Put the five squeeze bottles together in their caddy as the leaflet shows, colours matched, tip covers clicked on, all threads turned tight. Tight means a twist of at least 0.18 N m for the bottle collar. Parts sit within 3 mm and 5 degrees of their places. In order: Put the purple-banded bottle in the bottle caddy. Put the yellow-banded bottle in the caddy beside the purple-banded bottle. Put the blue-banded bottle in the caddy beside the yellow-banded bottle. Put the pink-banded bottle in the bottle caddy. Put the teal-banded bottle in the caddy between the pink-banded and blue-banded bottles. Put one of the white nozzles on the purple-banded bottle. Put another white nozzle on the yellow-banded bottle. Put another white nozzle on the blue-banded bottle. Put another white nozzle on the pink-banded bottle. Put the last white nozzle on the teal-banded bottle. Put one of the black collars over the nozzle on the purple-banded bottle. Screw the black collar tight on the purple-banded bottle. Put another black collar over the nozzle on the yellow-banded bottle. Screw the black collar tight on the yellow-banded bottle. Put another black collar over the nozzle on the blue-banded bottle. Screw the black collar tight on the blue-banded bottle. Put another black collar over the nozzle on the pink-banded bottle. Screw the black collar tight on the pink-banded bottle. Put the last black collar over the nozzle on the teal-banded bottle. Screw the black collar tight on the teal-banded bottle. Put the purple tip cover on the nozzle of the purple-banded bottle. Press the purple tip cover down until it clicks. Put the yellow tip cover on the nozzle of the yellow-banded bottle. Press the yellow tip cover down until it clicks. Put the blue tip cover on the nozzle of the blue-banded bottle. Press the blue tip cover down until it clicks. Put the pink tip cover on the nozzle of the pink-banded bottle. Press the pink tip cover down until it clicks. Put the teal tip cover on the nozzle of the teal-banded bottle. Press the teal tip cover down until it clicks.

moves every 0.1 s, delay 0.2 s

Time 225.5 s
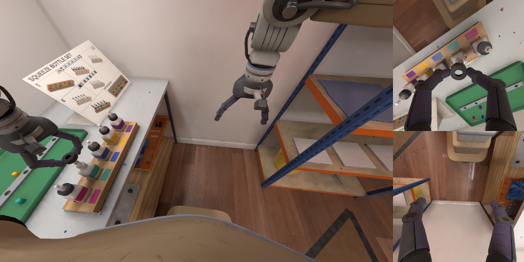C552 R535577323500600500401500510126t500426646i500574647e576501289 L404589295502600499444500417027t500523646i500479646e450489292

L499503498501500501500
L498508498
L499513498
L500515498
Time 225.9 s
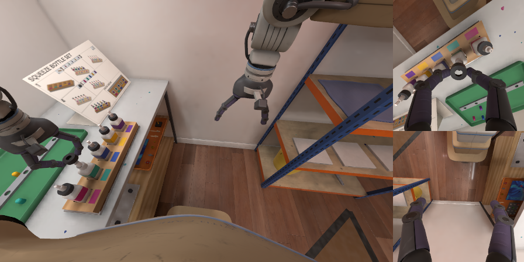C552 R535577323500600500401500511126t500426646i500574647e576501289 L404591295501600500443500418027t500523646i500479646e449490293

L500511498
L501505499
hold
hold
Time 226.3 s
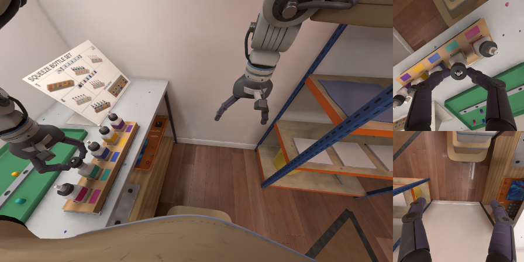C552 R535577323500600500401500511126t500426646i500574647e576501289 L404596295501600500444500417027t500523646i500479646e448494297

hold
L500503499
L500508499e497505505
L500510499e496507506
